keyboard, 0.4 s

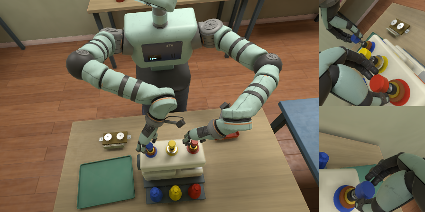R -73 638 246, 0 100 0, -71 0 -70, 33, tips 12 17 104, 20 62 105, 5 62 105. L 97 636 258, 0 100 1, 100 0 8, 33, tips 13 -17 105, 20 -62 105, 6 -62 105. Base. Camera 903, -5 83 55, 100 6 0

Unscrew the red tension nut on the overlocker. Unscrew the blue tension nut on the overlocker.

R> d1 f1 e30 L> r1 s1 e30
